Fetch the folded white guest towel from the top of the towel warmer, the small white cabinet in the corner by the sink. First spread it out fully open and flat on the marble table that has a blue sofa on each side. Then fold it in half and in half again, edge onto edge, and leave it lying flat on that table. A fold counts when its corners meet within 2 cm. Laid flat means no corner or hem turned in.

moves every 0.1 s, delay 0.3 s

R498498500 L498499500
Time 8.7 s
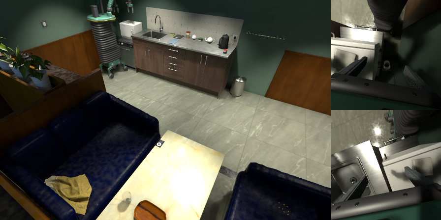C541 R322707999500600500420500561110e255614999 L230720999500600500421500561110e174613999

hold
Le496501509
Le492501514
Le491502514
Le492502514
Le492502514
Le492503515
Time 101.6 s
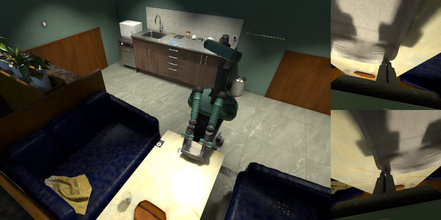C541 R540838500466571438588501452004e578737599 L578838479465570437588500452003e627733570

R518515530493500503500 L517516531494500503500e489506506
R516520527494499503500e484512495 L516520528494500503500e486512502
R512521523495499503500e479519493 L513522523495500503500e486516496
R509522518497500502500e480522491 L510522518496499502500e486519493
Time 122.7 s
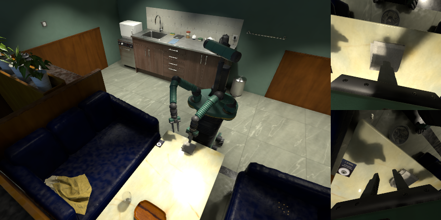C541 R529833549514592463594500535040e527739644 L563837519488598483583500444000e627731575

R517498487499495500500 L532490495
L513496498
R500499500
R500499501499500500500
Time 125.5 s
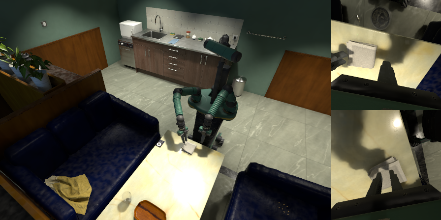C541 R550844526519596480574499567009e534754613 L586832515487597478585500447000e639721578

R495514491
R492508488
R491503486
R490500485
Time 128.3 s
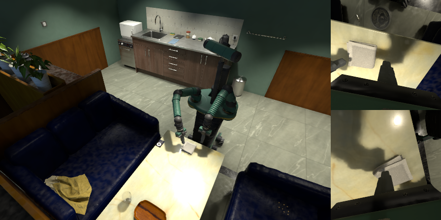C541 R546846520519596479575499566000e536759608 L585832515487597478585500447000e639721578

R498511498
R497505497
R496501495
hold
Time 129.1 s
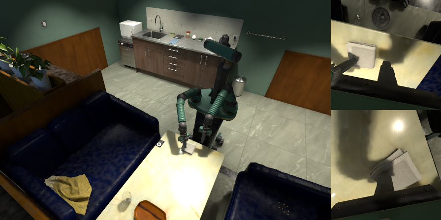C541 R547854516514597483579499562000e539764603 L586832515486597478585500447000e639721578

R498497496
R495495492
R494496490
R494498490
R494499491
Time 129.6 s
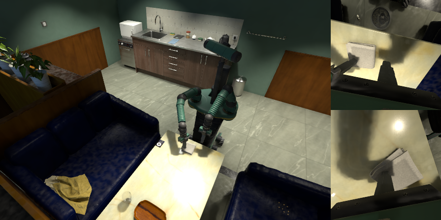C541 R546853514514597483579499562000e540765602 L586832515486597478585500447000e639721578

R494499492
R495500493499500501500
R497501496
R498496498
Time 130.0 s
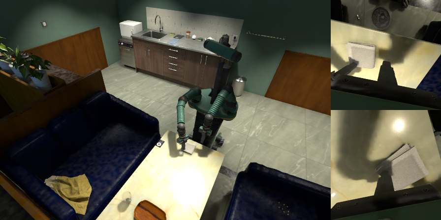C541 R543853510515597483579499562000e543769599 L586832515486597478585500447000e639721578

R499488500
R500480501
R500476503499499499500
R499475511496498496500e481485518
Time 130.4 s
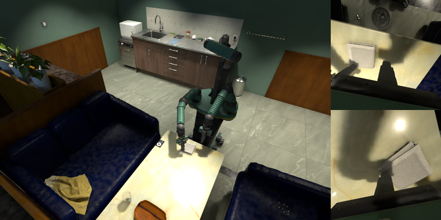C541 R542853509514597482579500562000e544771597 L586832515486597478585500447000e639721578

R498476521493496493500e466481534
R497477528490494491500
R498478529489494491500
R499485519493496494500
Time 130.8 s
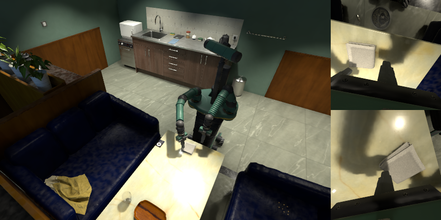C541 R541844511517596479578500563000e541766601 L586832515486597478585500447000e639721578

hold
R502499501
R502499500500500499500
hold
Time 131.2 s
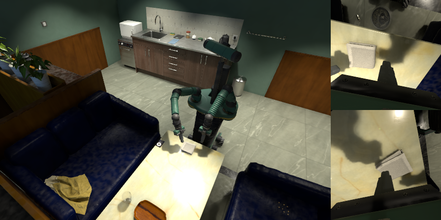C541 R540837520528591469573501568000e528759618 L585832515486597478585500447000e639721578

hold
R498484514500500500540 L514484504500500500540
R495469527500500500540 L528470506500500500540
R493461535500500500540 L535462509500500500540
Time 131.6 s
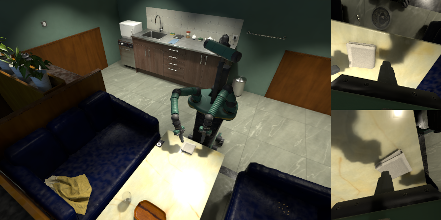C541 R540837520529591469573500568000e528759618 L585832515486597478585500447000e639721578

R494463533500500500540 L533465509500500500540
R496477519500500500540 L521479505500500500540
R499492507501499500540 L508493502500500499540
R500499500501499500540 L501499499501500499540
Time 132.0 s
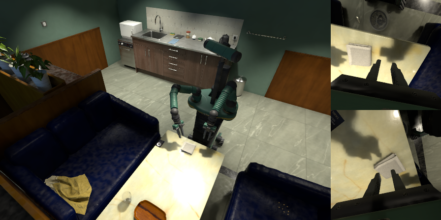C541 R538825531529591469573500568039e526751627 L596820517486596478585500447039e647715583

R500499500500500500535 L500500499501500500535
R501498501
hold
L501498501
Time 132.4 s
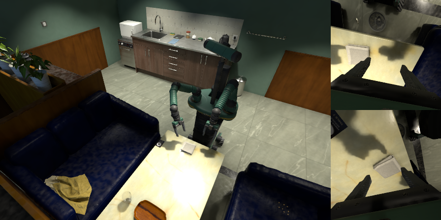C541 R537822534529591469573500569104e526747632 L599817518486597478585500447104e652712586

hold
hold
hold
hold
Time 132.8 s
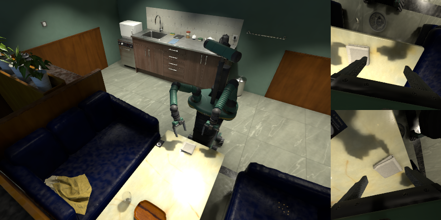C541 R537822534529591469573500568110e526747632 L599817518486597478585500447110e652712586

hold
hold
hold
hold
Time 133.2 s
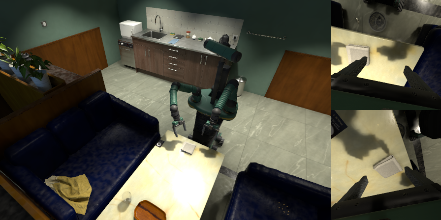C541 R537822534529591469573500568110e526747632 L599817518486597478585500447110e652712586

hold
hold
hold
hold
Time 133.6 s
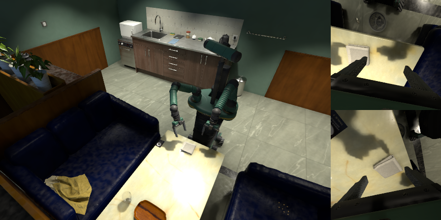C541 R537822534529591469573500568110e526747632 L599817518486597478585500447110e652712586

done
